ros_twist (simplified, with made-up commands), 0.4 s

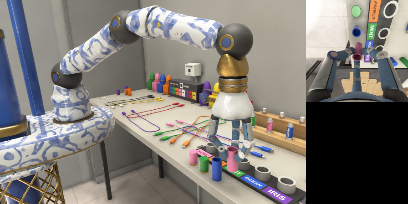R 311 -572 99, 0 0 -100, 86 -50 0, 19, tips 0 -15 148, 14 12 147, -17 9 148. Base. Camera -71 -895 360, 47 84 -26, 86 -50 -7

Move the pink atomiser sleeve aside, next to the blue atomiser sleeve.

twist: {linear: {x: -0.001, y: -0.003, z: -0.034}, angular: {x: 0.00, y: 0.00, z: 0.00}}
gripper: {position: 0.005}
thumb: {thumb_x: 0.000, thumb_y: -0.010, thumb_z: 0.002}
index: {index_x: 0.013, index_y: 0.000, index_z: 0.006}
middle: {middle_x: -0.007, middle_y: 0.004, middle_z: 0.003}
cmd_vel: {linear: {x: 0.000, y: 0.000}, angular: {z: 0.000}}
